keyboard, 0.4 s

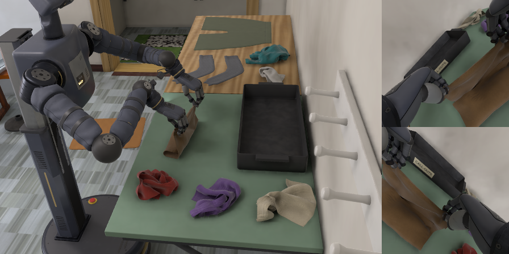R -103 895 1338, 8 100 -1, 99 -8 -8, 0, tips 16 54 118, 23 63 127, 3 55 124, -12 52 122, -27 54 109. L -41 894 1530, 7 100 -3, -91 7 42, 0, tips 17 -52 120, 17 -63 126, 3 -53 123, -13 -53 122, -28 -55 110. Base. Camera 1019, -3 55 83, 100 6 0

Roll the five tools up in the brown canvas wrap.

R> a31 f9 w8 l2 L> a28 f8 w8 k1 l3
